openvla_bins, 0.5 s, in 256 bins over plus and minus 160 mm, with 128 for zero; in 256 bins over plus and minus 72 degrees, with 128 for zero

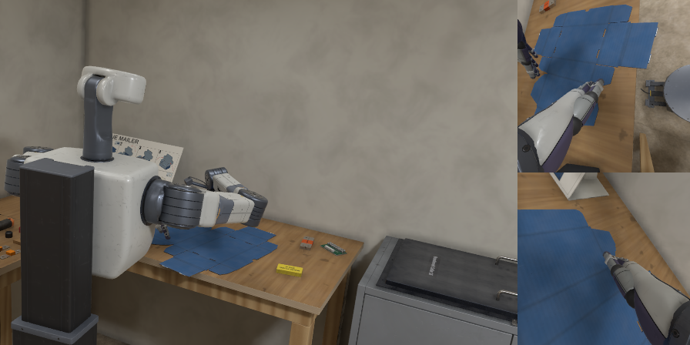R -190 211 2011, -13 99 -1, -1 0 100, 28, tips 55 104 75, 26 141 101, 5 153 102, -17 145 97, -40 120 89. L -417 205 1871, -50 86 9, -82 -43 -37, 30, tips 55 -104 74, 26 -144 96, 5 -153 102, -17 -145 98, -40 -124 84. Base. Camera 1630, 10 -96 -26

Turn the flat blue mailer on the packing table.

123 144 142 128 132 129 75 128 128 128 128 128 128 128 128 128 128 128 128 128 128 128 124 147 127 127 130 129 78 128 128 128 128 128 128 128 128 128 128 128 128 128 130 128 128 128 128
